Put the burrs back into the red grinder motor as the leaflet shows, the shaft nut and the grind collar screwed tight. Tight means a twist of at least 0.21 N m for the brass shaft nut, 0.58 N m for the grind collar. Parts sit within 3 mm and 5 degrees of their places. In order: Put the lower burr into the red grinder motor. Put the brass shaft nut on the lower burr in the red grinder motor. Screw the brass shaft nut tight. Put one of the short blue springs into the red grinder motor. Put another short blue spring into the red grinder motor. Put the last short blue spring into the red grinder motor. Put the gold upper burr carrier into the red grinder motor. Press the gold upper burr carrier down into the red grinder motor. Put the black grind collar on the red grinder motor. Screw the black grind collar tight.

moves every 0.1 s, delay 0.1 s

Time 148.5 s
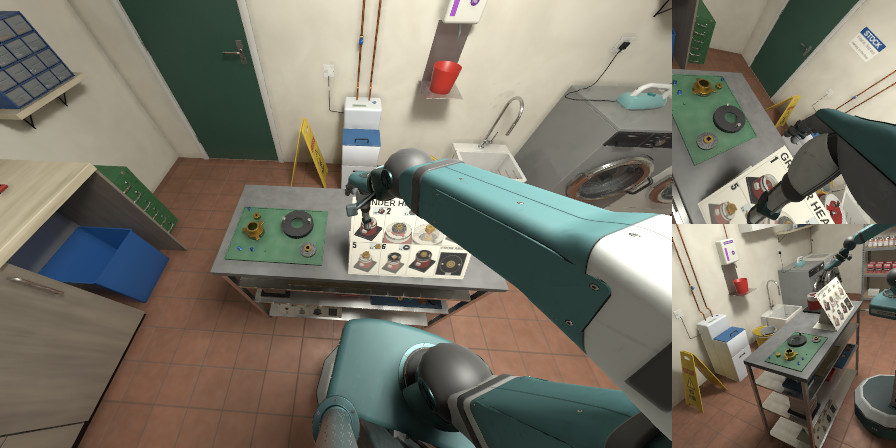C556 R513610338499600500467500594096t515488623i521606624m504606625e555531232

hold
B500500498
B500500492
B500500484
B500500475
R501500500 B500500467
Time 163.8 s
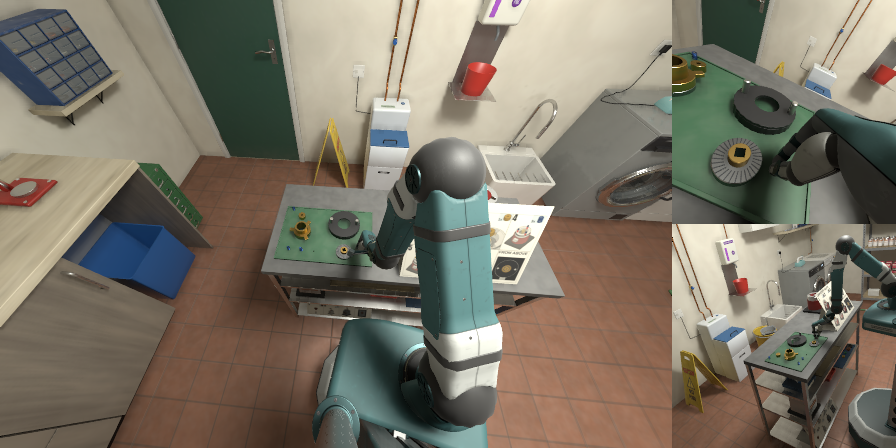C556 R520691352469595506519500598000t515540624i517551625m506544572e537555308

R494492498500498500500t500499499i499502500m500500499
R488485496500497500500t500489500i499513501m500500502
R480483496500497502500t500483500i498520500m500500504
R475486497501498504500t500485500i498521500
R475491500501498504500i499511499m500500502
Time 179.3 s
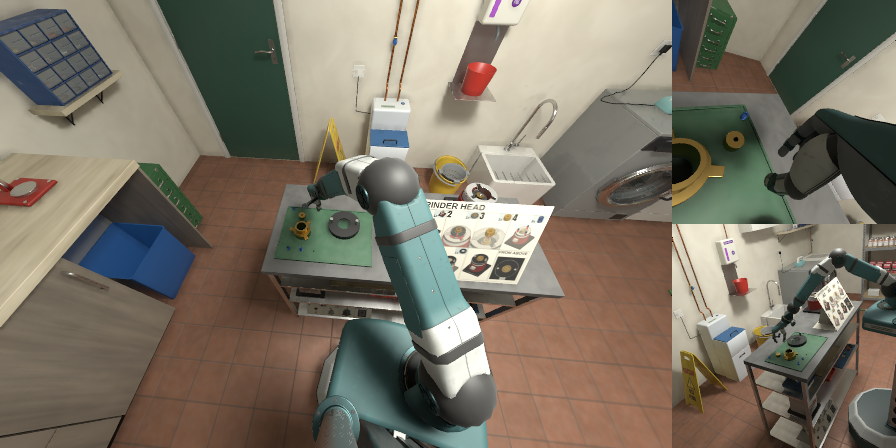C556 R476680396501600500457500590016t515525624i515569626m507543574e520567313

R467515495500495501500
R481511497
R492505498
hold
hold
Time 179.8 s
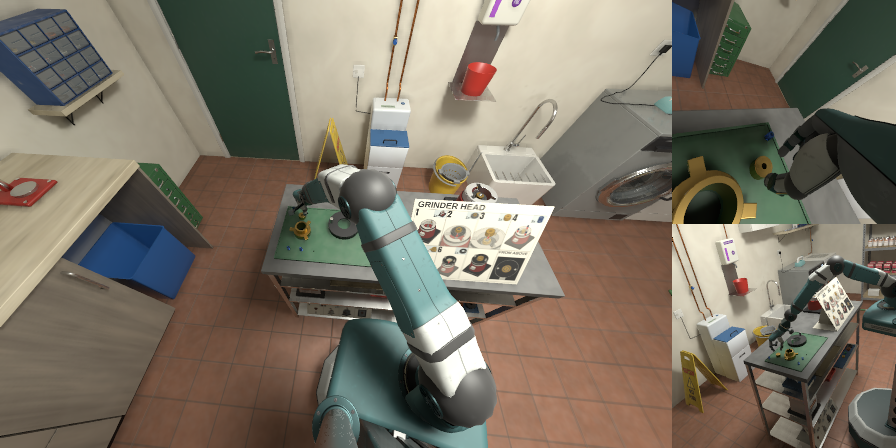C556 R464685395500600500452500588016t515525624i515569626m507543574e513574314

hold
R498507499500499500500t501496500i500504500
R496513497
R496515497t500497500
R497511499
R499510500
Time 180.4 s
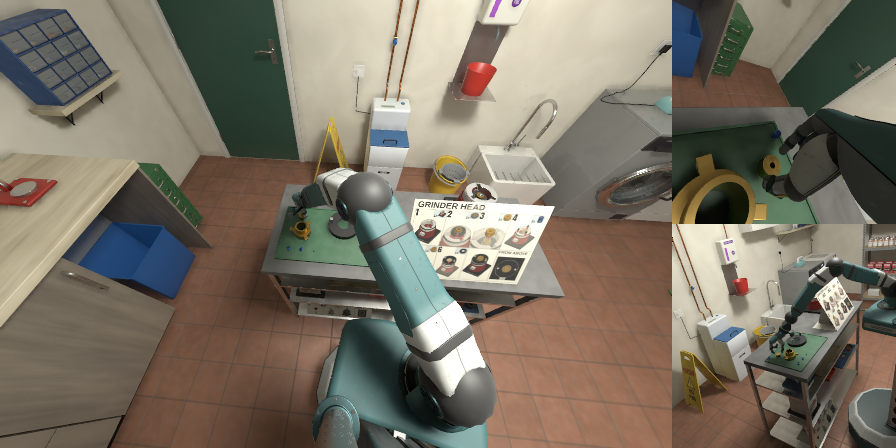C556 R463689394500600500451500587021t515521624i515572626m507543574e512576315

R500509500
hold
hold
hold
R500500500t500505500i500494500
hold
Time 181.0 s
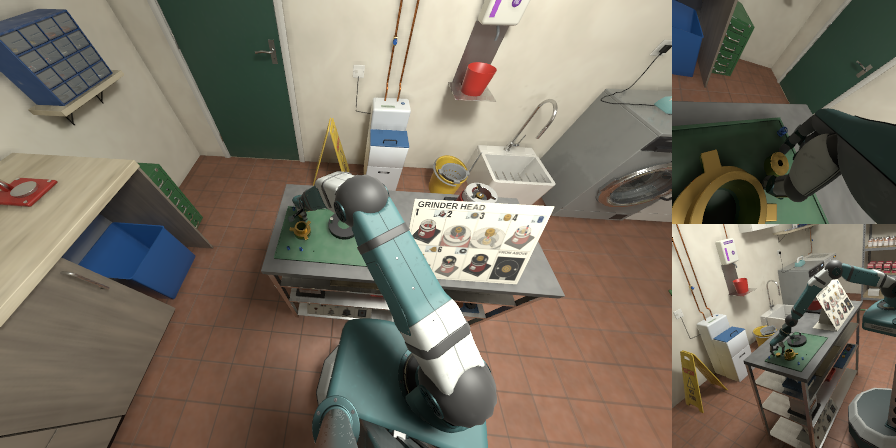C556 R462693394500600500451500587022t515521624i515573626m507543574e511579316

Ri500494500
Rt500504500i500494500
Rt500499500i500498499
Rt500503499i500495498
Rt501507498i501492497m500500497
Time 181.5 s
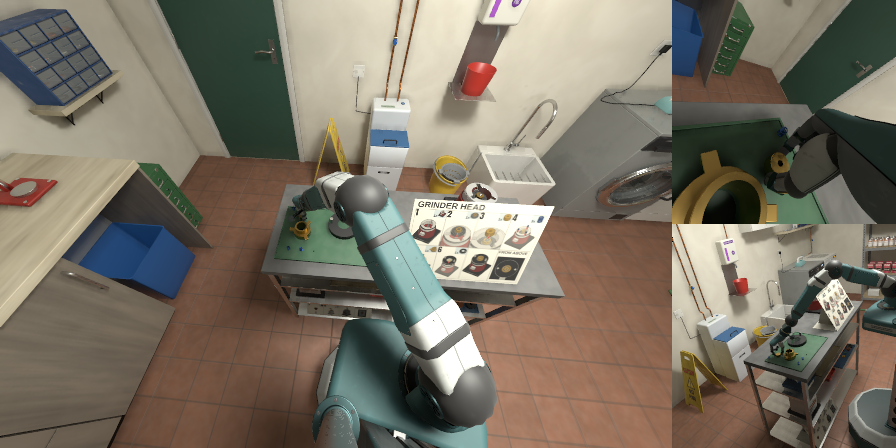C556 R462693394500600500451500587015t515525624i515567626m507543574e511579316

Rt501511498i501490498
Rm500500497
Rm500500497
Rm500500497
Rm500500497
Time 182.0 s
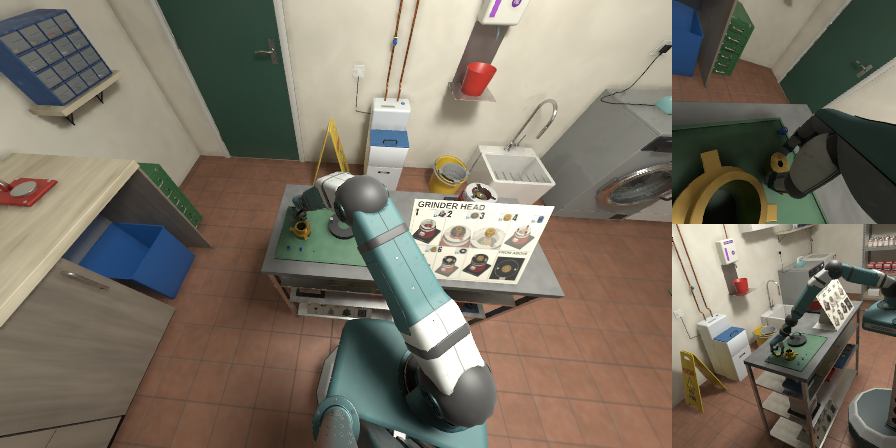C556 R462693394500600500451500587013t515526624i515566625m507543570e511579316

hold
R500498500m500500497
R501492500
R504485501t500509498m500500497
R516481504500502500500
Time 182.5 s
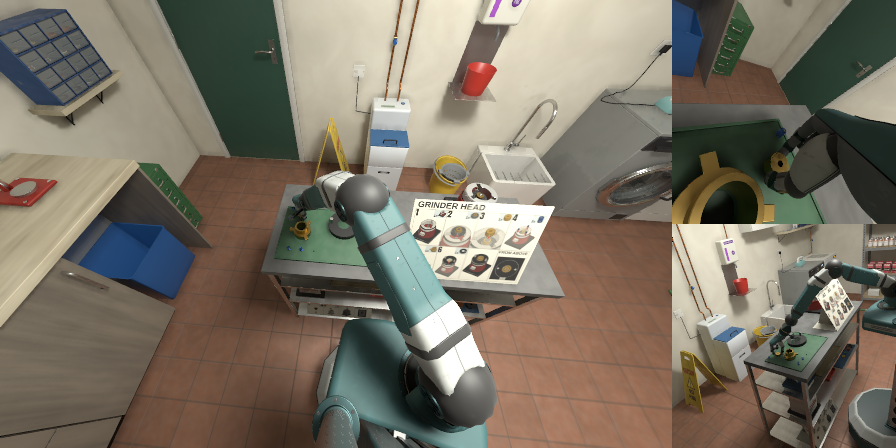C556 R463691394500600500451500587013t515526624i515566625m507543565e511578315

R529479507500505500500
R542481510500507500500i502490497m500501499
R550482511500509500500
R554483510500509500500
R555483508500509500500
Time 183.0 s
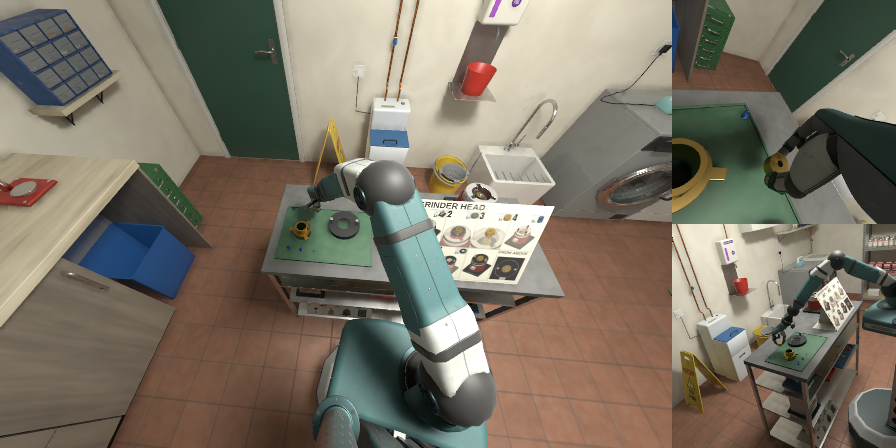C556 R481681398500600500461500592013t515526624i515565625m507544563e520569314

R556482506499509500500
R556482504499509500500
R556483503500509500500
R557484501500510500500
R558485500500510500500
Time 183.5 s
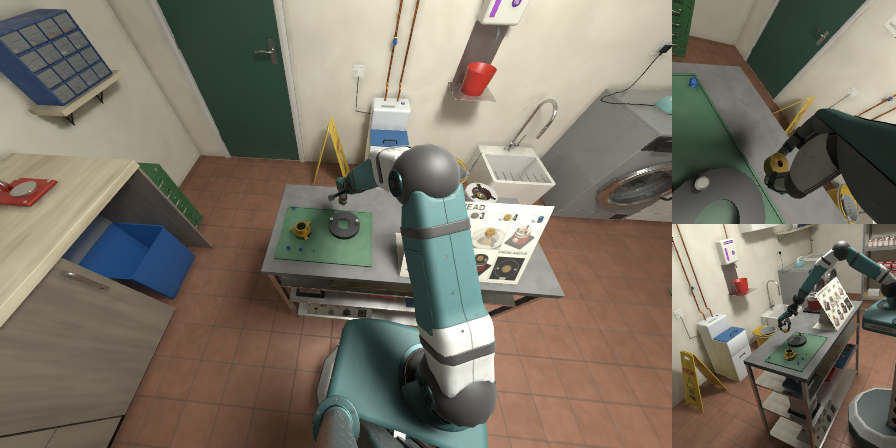C556 R508673400500600501476499597014t515526624i516565625m507544563e533560312

R558485499499510499500
R557487499499510499500
R557488499500510500500
R558489499500510500500
R559489499500510500500
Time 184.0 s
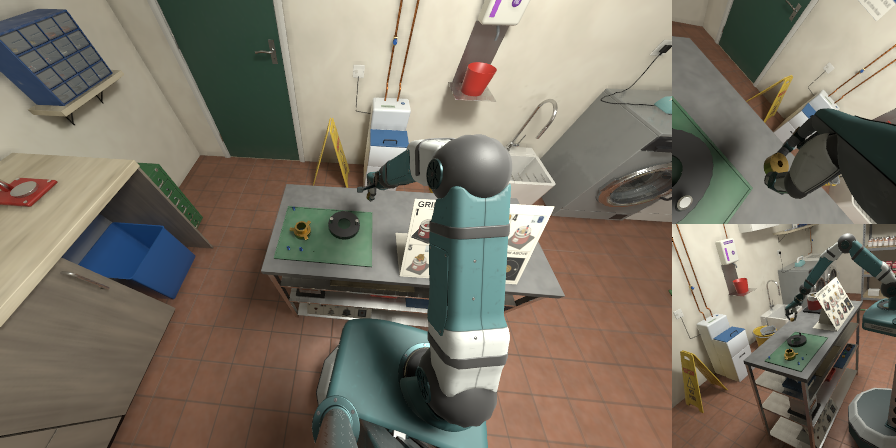C556 R536666400500600500495500600014t515526624i516565625m507544563e545553308

R559489499500510500500
R558489498500511500500
R558488499500511500500
R558487499500510499500
R559486499499510499500
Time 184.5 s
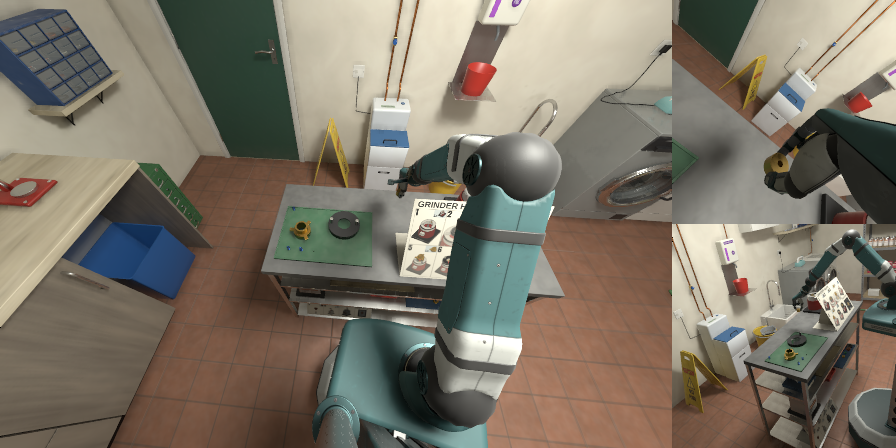C556 R565660400499600500514500599014t515526624i516565625m507544563e555550304

R558485499500510500500
R557484499500510500500
R557484499500510500500
R557483499500509499500
R557484499500509499500
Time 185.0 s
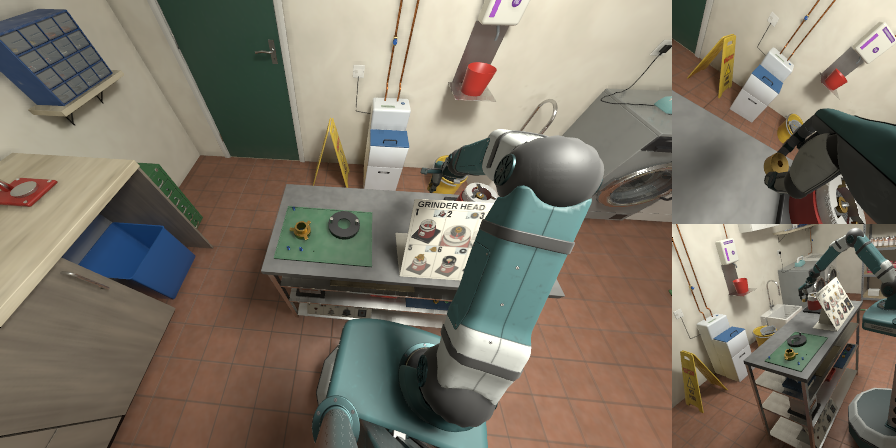C556 R593653399499600500531500595014t515526624i516565625m507544563e565550302

R557486498500509500500
R558490498500509500500
R558496498500509500500
R558503498500509500500
R555511498500508499500
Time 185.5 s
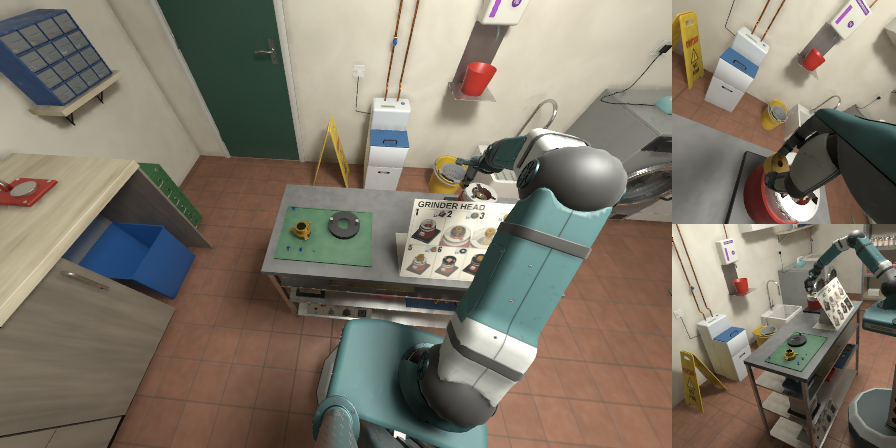C556 R622648399499600500546501589014t515526624i516565625m507544563e575554302

R550516498500507499500
R538519498501505499500
R525518498501503499500
R512511499
hold
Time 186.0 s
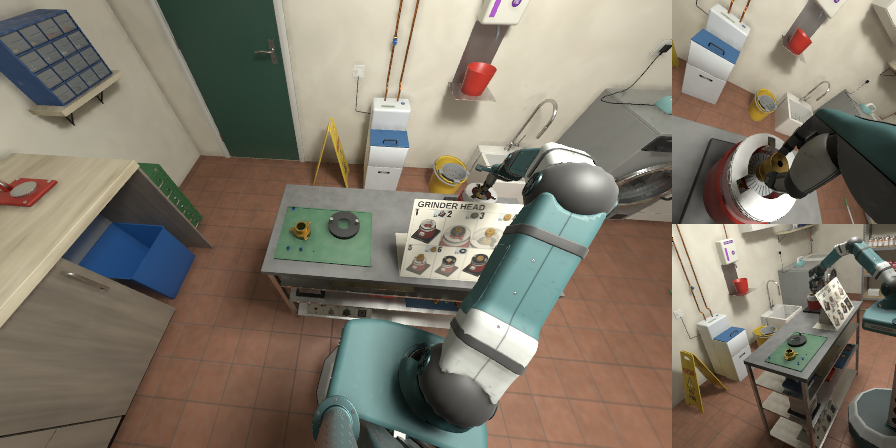C556 R641656399500600500554500584014t515526624i516565625m507544563e586563306

R501500499500500500500
hold
hold
hold
R499501500
R500503500
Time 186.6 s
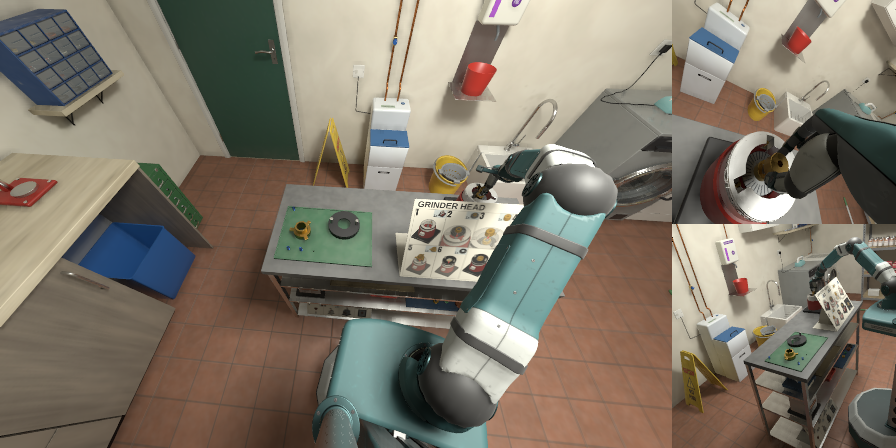C556 R641657399500600500554500584014t515526624i516565625m507544563e586564306

R500505500
R500505500
R500504500t501510498i501491498m500501500
R500504500
R500504500
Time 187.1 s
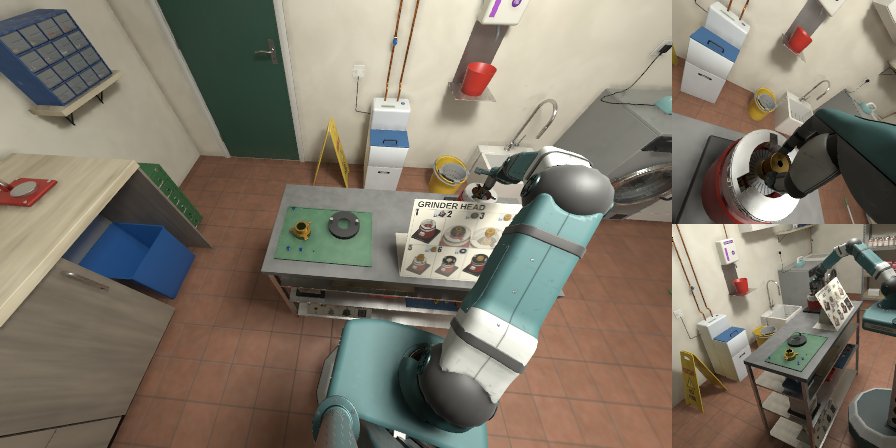C556 R641659399500600500554500584014t515526624i515566625m507545563e587565307

R500504500
hold
hold
R500500500
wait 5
Rt500506498i501493498
Rt500502500i500498500
Rt500499500i500501500
Rt500497500i500503500
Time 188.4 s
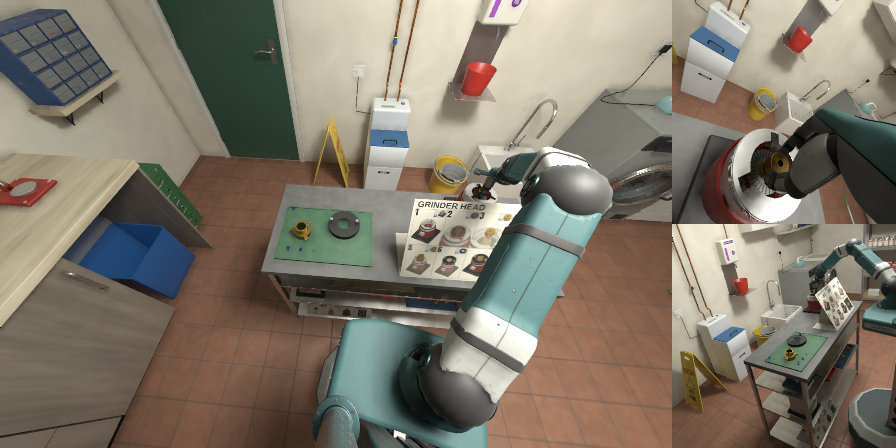C556 R641660399500600500554500584015t515526624i515567626m507545563e587565307

Rt500495500i500506500
Rt500487500i500515500m500499505
Rt500490500i500511500m500499506
Rm499500506
Rm499500506
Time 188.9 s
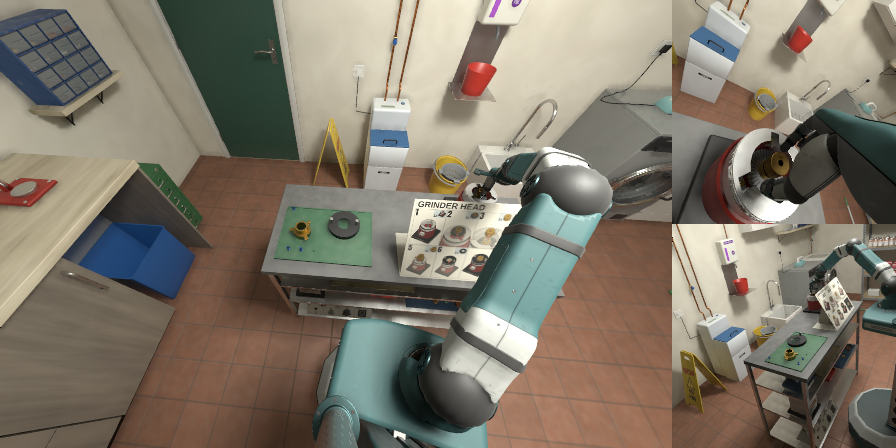C556 R641660399500600500554500584030t515516624i515578626m507544568e587565307

Rt500497500m500499505
Rt500496501i500503500
hold
Rt500496500m500500501
Rt500495500i500504500
hold
Rt500494500
R500500500499500501500i499505500
R500498500496500503500
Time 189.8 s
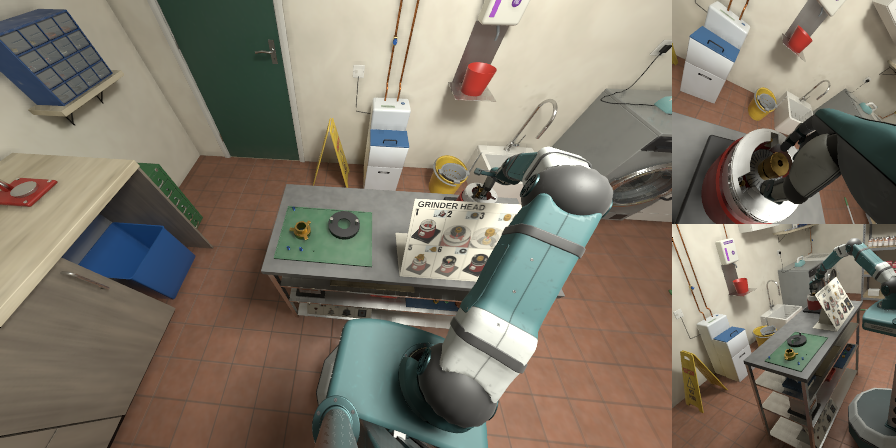C556 R641660399500600500554500584030t515515624i515579625m506543574e587565307

R500496500492500505500t500493500
R501495501490500506500t501496500i500504500
R501496501490500506500t500502500
R501498500493500505500
R496499499496500503500t500503500i500500499
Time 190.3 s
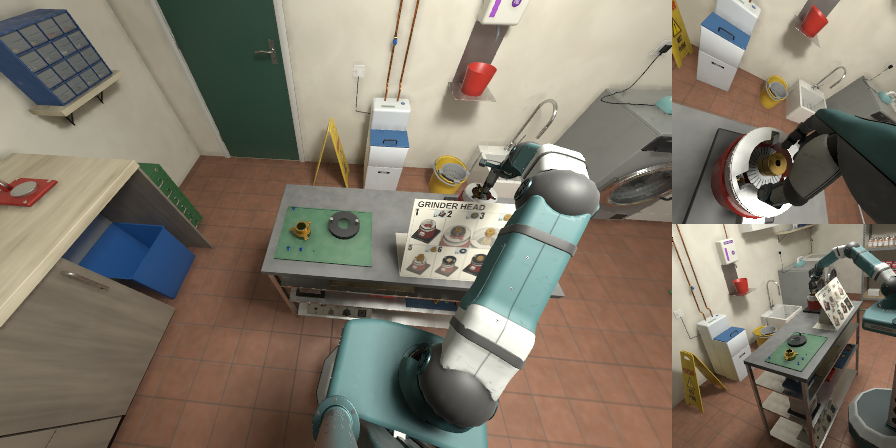C556 R641658398491599486553517583037t515511624i515583625m506543574e589570309

R483500497498498501500i500498500
R475500494499497500500i500497500
R487500486500500500500
R507500480500503500500
R523500483500505500500
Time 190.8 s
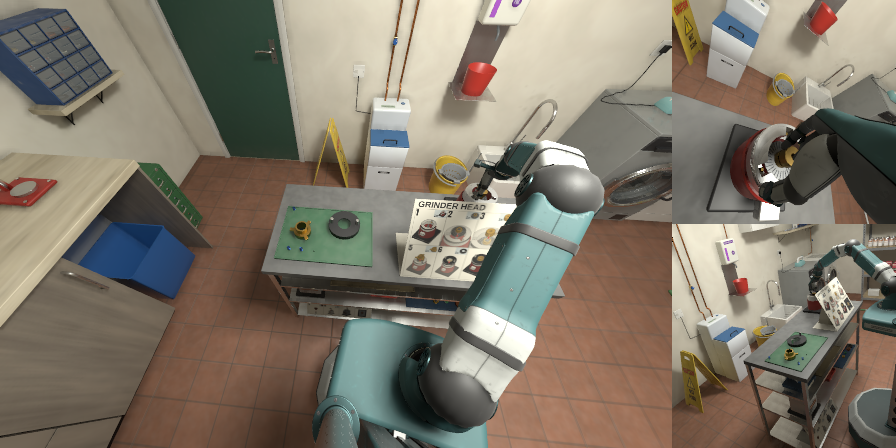C556 R635658395490598484552519583036t515513624i517584625m506543574e587566308

R530500490499505501500i497494500
R522501506499502501500i495487500
R502501521500498500500i498486500
R478501518500496500500i500497500
R471500500500496500500i500502500
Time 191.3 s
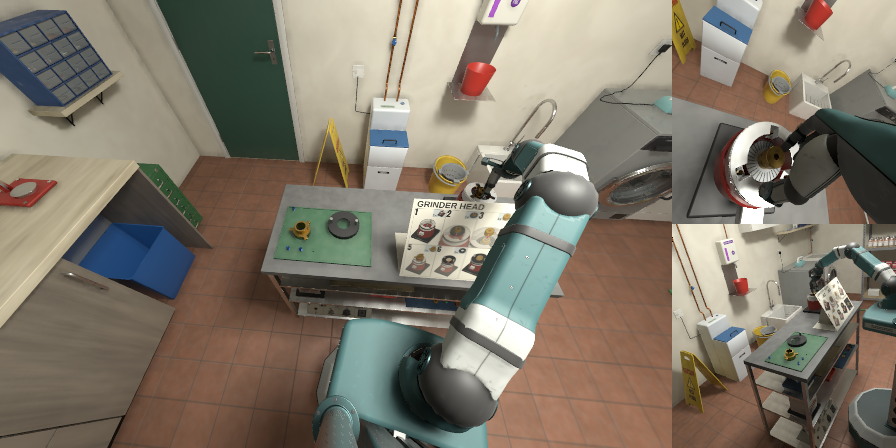C556 R640658398489598483553520583032t515513624i515577625m506543574e589571310

R487498483500499500500
R507499478500503500500i500502500
R523501483500505500500
R530502490500505500500i497492500
R521501506499502501500i496486500
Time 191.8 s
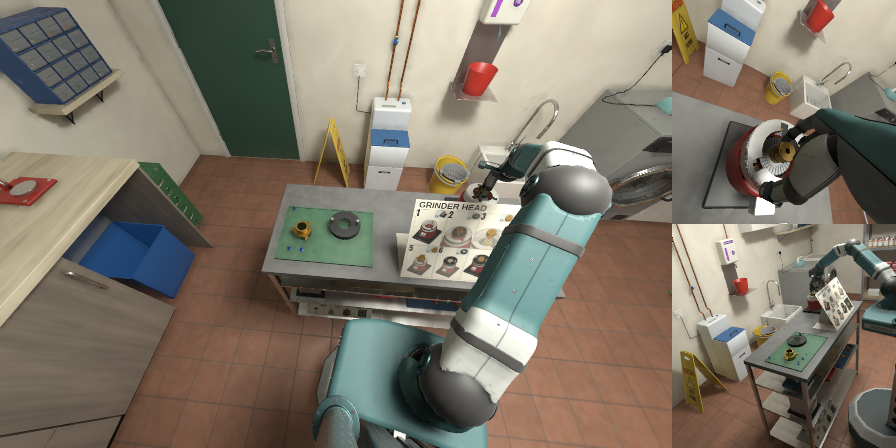C556 R640657392490598484554519582039t515513624i518592625m506543574e588565306

R502501521499499501500i498487500
R479501518500496500500i500498500
R472501500500496499500i500502500
R486498483501499500500
R507498478500503500500i500502500
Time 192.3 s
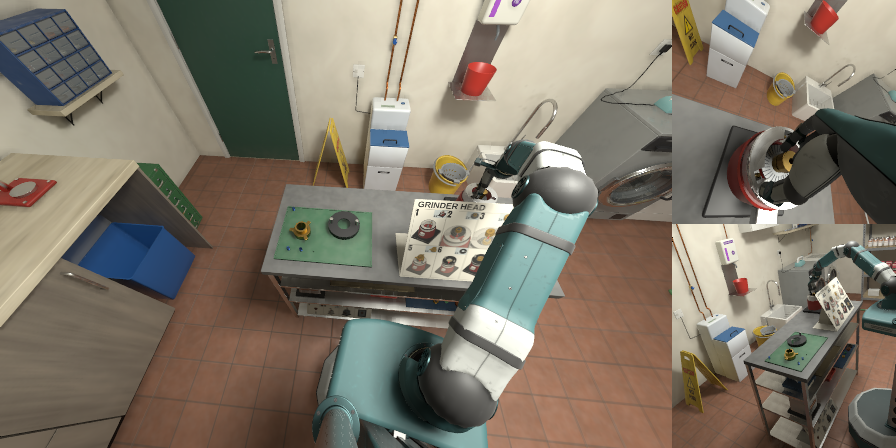C556 R635658397490598483550520584033t515513624i515580625m506543574e587569310

R523501483500505500500
R530501490500505501500i497493500
R521501506499502501500i496486500
R502501521499498501500i498487500
R478501518500496500500i500497500
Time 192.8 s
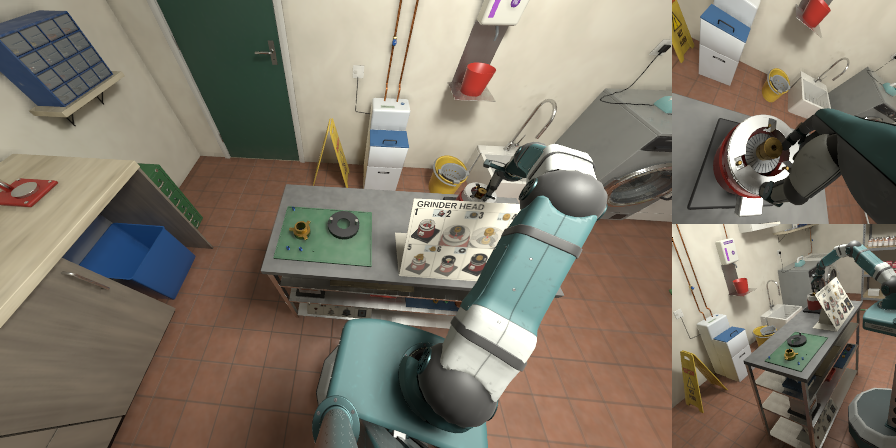C556 R642658396489598483554520582033t515513624i515579625m506543574e589569309

R471501500500496500500i500502500
R486498483501499500500
R508499478500503500500
R524501483500505500500
R531501490500505501500
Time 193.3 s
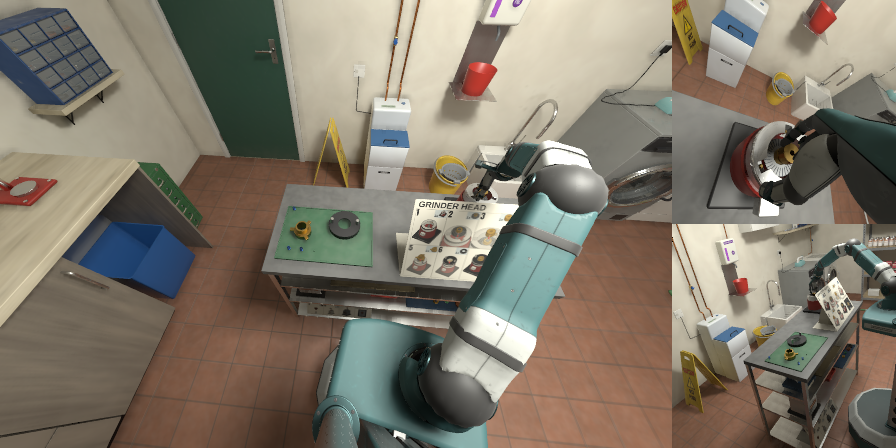C556 R637658393490598483552519583038t515513624i519588626m506543574e587566307

R522501505500502501500i496487500
R502500521500499500500i498487500
R478501518500496500500i500497500
R471501500500496500500i500502500
R487498483500499500500
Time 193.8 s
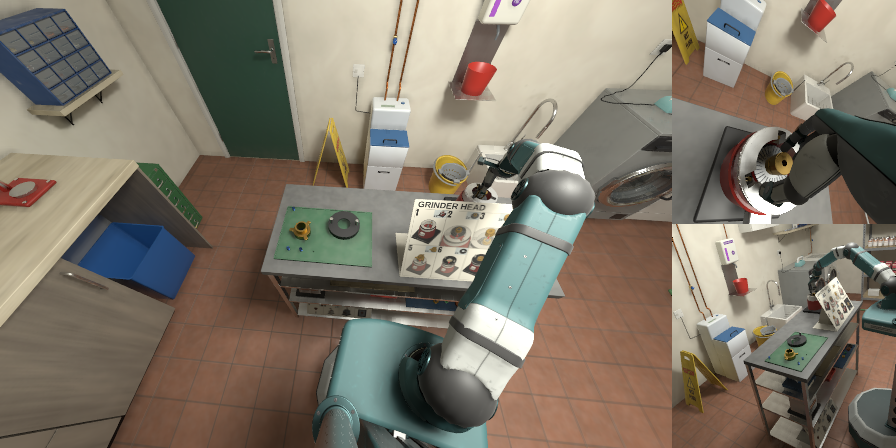C556 R637659398490598483551520583032t515513624i515578625m506543574e588571310

R508498478500503500500
R524501483500505500500
R530501490500505501500i497492500
R520501506499502501500i496486500
R501501522500498500500i499487500
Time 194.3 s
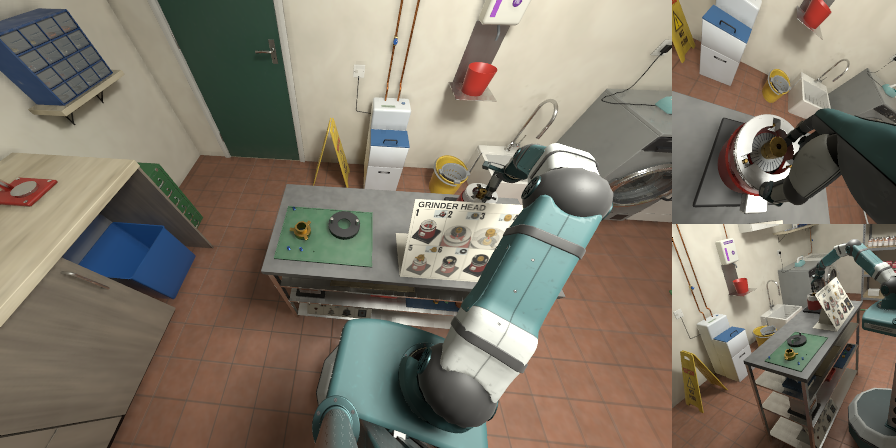C556 R642658393489598484555520581035t515513624i515584626m506543574e588567307

R478501518500496500500i500498500
R472500500500496500500i500502500
R487498483500499500500i500503500
R507499478500503500500
R524501483500505500500
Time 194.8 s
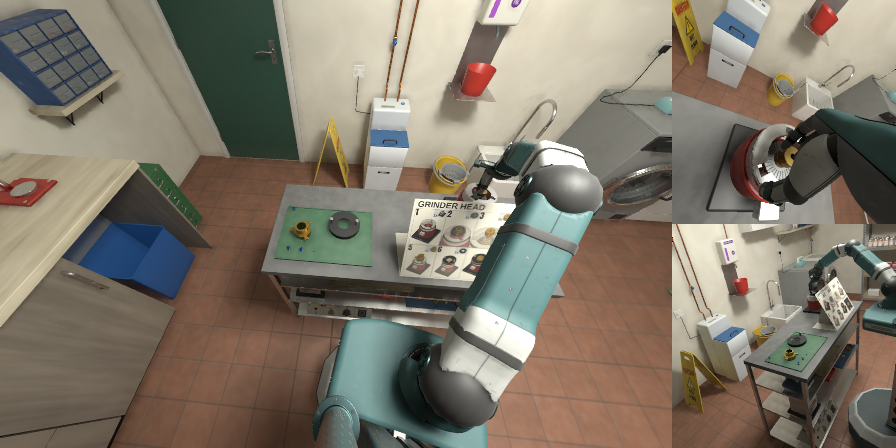C556 R635658395490598483551519584036t515513624i517585626m506543574e587567309

R530502489500505501500i497493500
R521501506499502501500i496487500
R501500522500498501500i499487500
R478501519500496500500i500497500
R471501499500496500500i500502500
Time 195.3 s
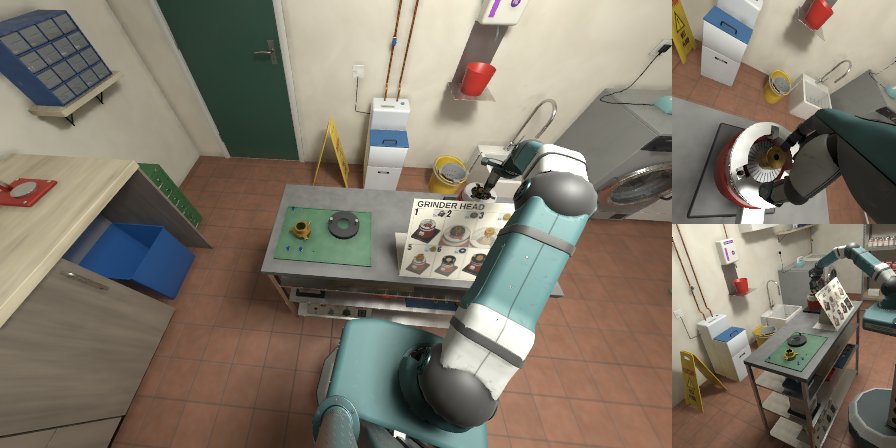C556 R641658398489598483553520583032t515513624i515577625m506544574e589571310

R487498482501500500500
R508499478500503500500
R524501483500505500500
R531501490499505501500i496494500
R522501505499502501500i495487500
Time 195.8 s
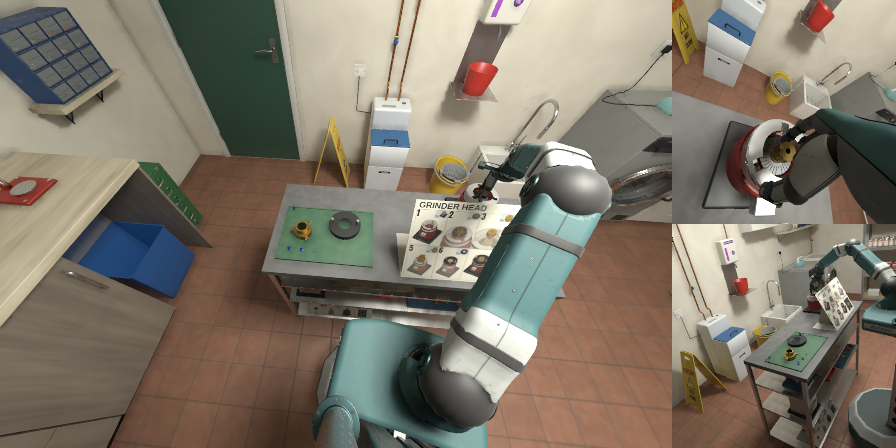C556 R640658392490598484554519582039t515513624i518592625m506544574e588566306

R502501521500498500500i498487500
R478501518500496500500i500497500
R471500500500496500500i501502500
R487498483501500500500
R507499478501503500500i500502500
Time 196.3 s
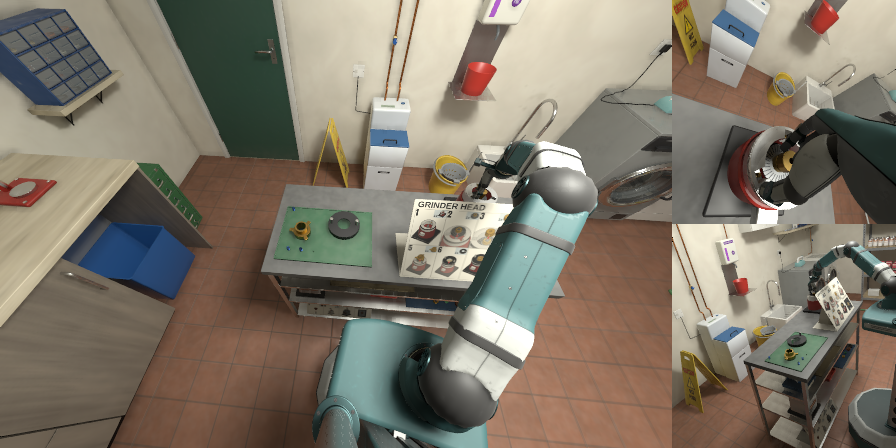C556 R635658396490598483550520584033t515513624i515580626m506544574e587569310

R524501483500505500500
R530501490499505501500i496493500
R521501506499502501500i495487500
R505501522500498500500i498487499
R496501523i500497500
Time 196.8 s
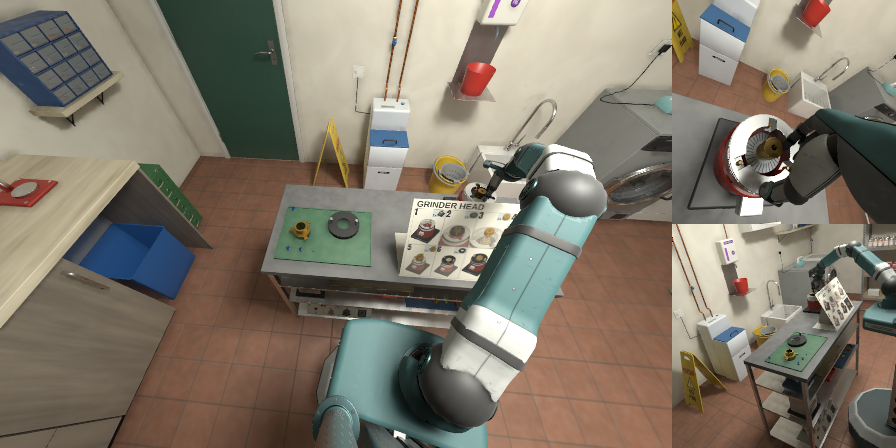C556 R642658396489598484554520582033t515513624i515580626m506544574e589569309

Ri501502500
hold
hold
R483500497499498500500i500501500
R471500491499497500500
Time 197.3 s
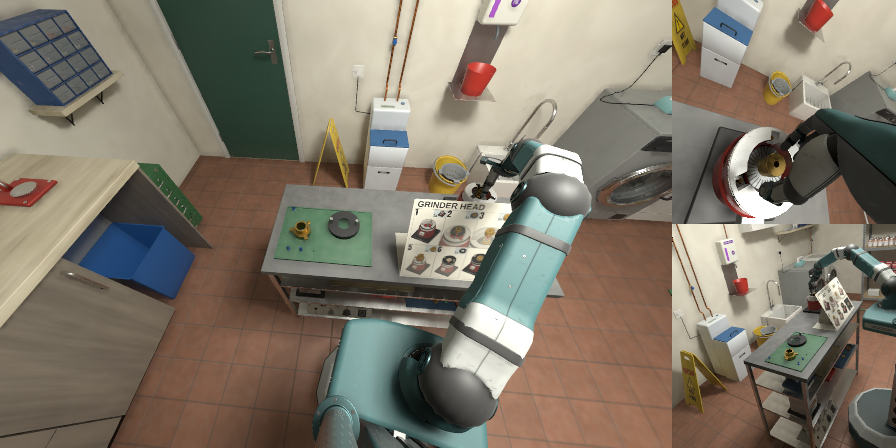C556 R641658399490598484553519583033t515513624i515580625m506544574e590573311

R483499483500499500500
R505499478500503500500
R523501483500505500500
R531501489500505501500i498495500
R524501504499503501500i496488500
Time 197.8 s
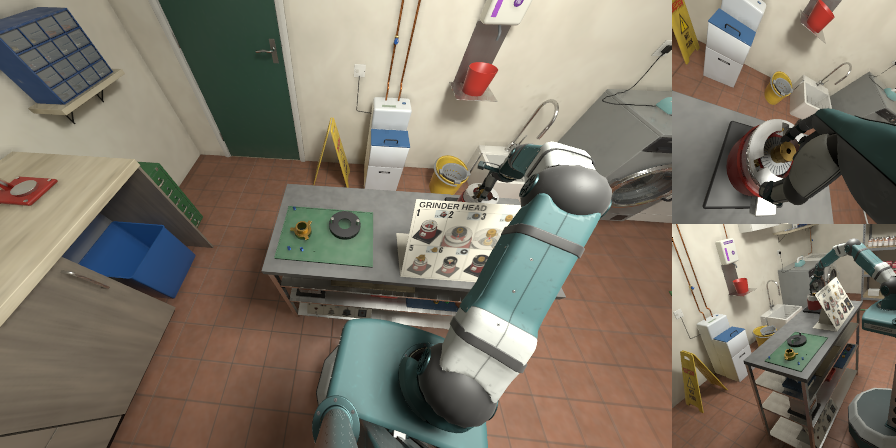C556 R639658392490598484554519582039t515513624i519592625m506544574e588565306

R504501520499499501500i497486500
R480501519500496500500i498496500
R470501502500495499500i499501500
R484498484501499500500
R505498478500503500500
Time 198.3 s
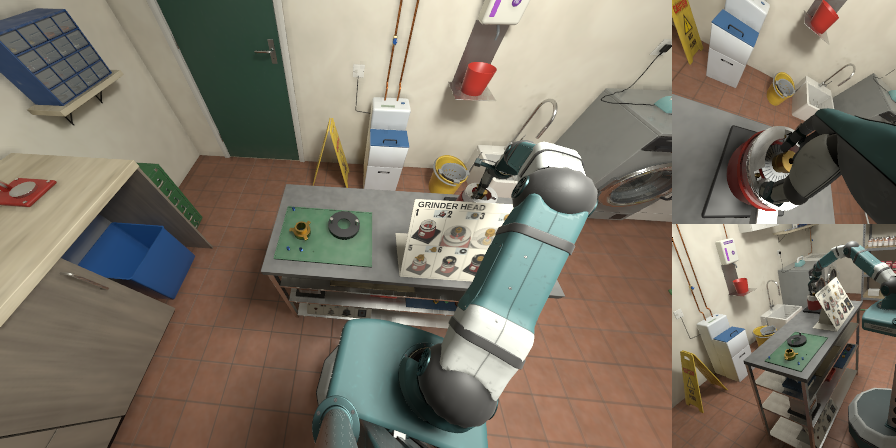C556 R635658397490598483550520584033t515513624i515579625m506544574e587569310

R523501483500505500500i500498500
R531501488499505500500i498493500
R523501504499502501500i497488500
R504501520500499501500i498486500
R480501520500496500500i499497500
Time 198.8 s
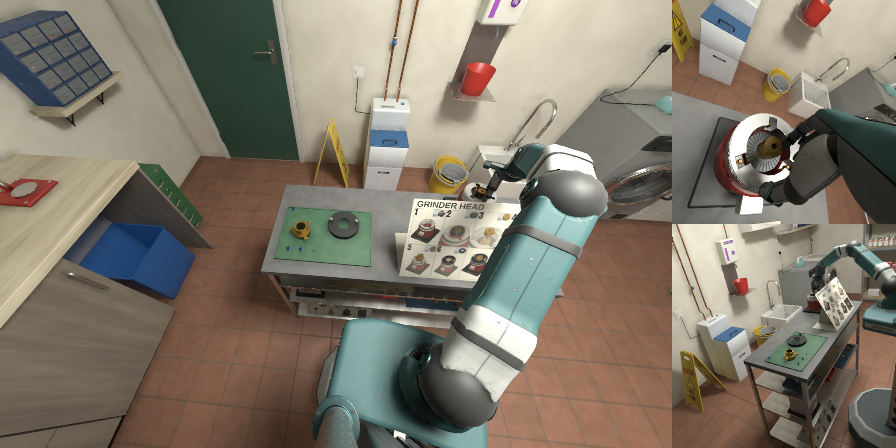C556 R642658395489598483554520582034t515513624i516580626m506544574e589569309

R471500502500496500500i499501500
R485498484501499500500
R506499477500503500500i500502500
R523501482500505500500
R530502488499505501500i497493500
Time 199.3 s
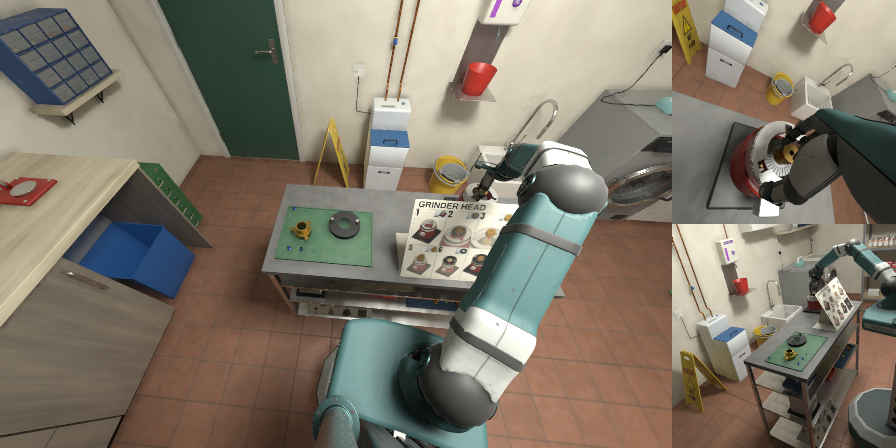C556 R637658393490598484552519583038t515513624i519589626m506544574e587566307

R522501504499502501500i495487500
R503500521500498500500i498486499
R480500520500496500500i500497500
R471501502500496500500i500501500
R485499484500499500500i501503500
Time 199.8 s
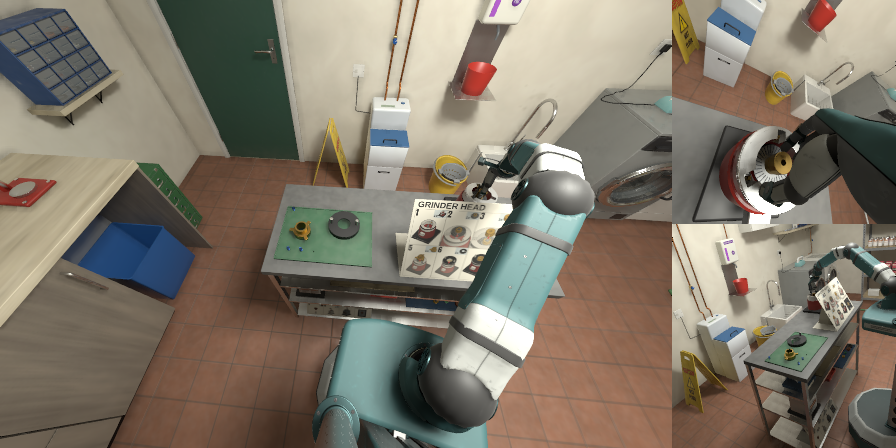C556 R638659398490598483551520583032t515513624i515578625m506544574e589571310

R505499478500503500500i500502500
R522501482500505500500
R530501488500505501500i497493500
R522501504499502501500i496486500
R504501521500499501500i498486500
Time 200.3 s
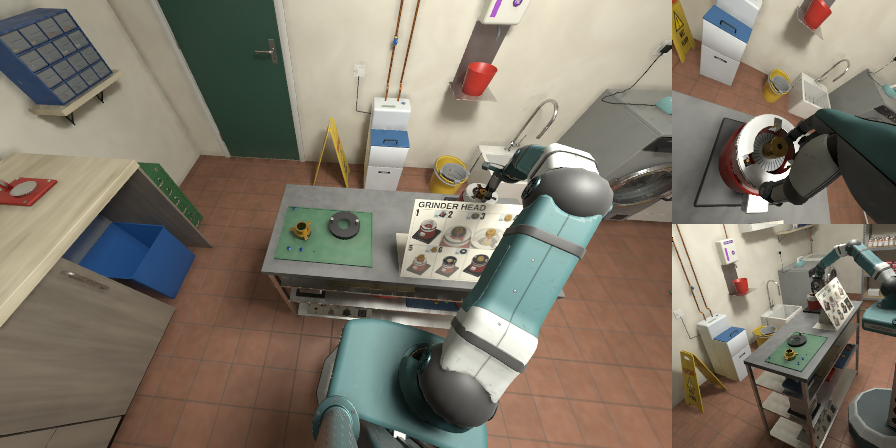C556 R642658392489598484555520581036t515513624i516585625m506544574e588567307

R481501520500496500500i500497500
R471500502500496500500i500502500
R484498484501499500500
R505499478500503500500
R523501482500505500500
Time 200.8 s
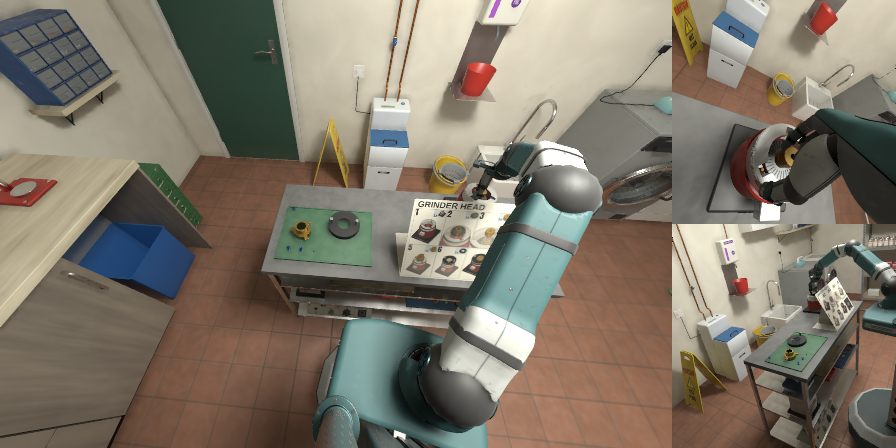C556 R635658395490598484551519584036t515513624i517585625m506544574e587567309

R531502488499505501500i498493500
R522501504499502501500i496487500
R503500521500498500500i498487500
R480501520500496500500i499497500
R471501502500496500500i500501500
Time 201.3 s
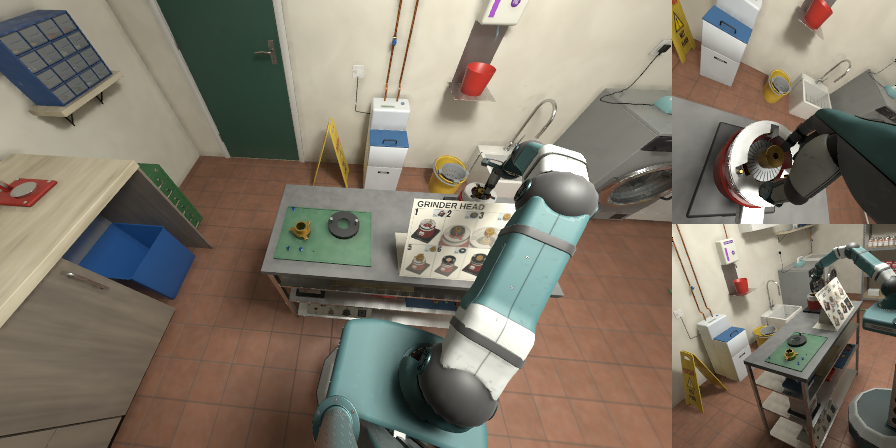C556 R641658398489598483553520583032t515513624i515578625m506544574e590571310

R485498484500499500500i501503500
R505498478500503500500
R522501482500505500500
R530502488500505500500i497493500
R522501504499502501500i495487500
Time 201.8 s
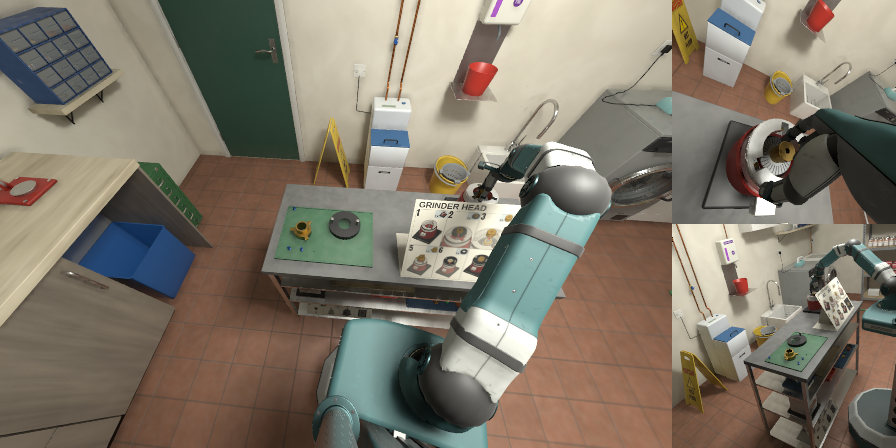C556 R639658392490598484554519582039t515513624i518592625m506544574e588566306

R503500521499499501500i498486500
R480501520500496500500i500497500
R471501502500496499500i500501500
R484498484501499500500i500503500
R505499478500503500500
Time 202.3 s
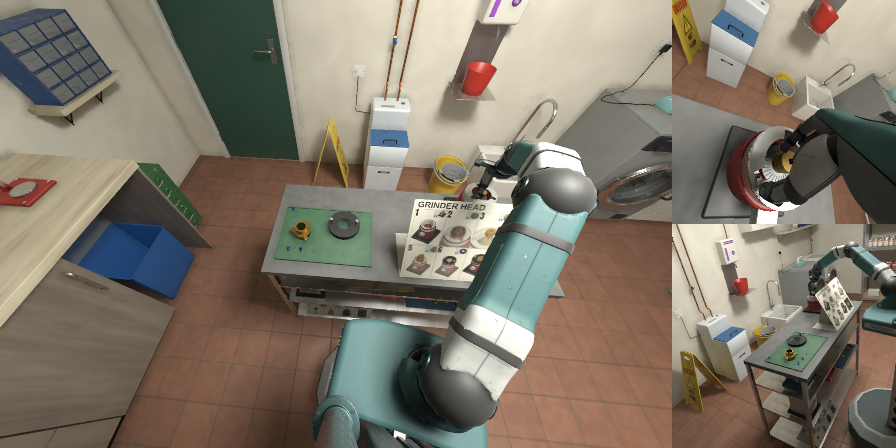C556 R635659397490598483551520584033t515513624i515579625m506544574e587569310

R523501482500505500500
R530502488499505501500i498493500
R522501504499502501500i496487500
R503501521500498500500i498486500
R480500520500496500500i499497500
